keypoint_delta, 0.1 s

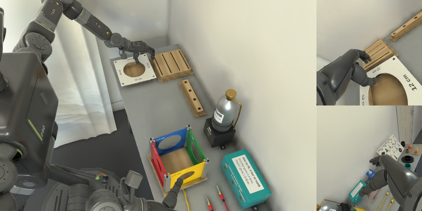R 90 659 210, 64 48 60, 69 -1 -73, 96, tips 15 -12 123, 21 106 124, 4 106 125, -13 107 122, -28 104 102. L -70 1050 1075, 24 97 8, -92 25 -30, 59, tips 15 -10 125, 24 -83 125, 6 -83 125, -10 -40 66, -22 -40 59. Base. Camera 1130, 0 80 59, 100 0 0

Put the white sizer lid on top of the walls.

R500500500500500500500500500 L500504500506499502498500499t500499500i500500500m500501500r500500500l501500499 B500500500
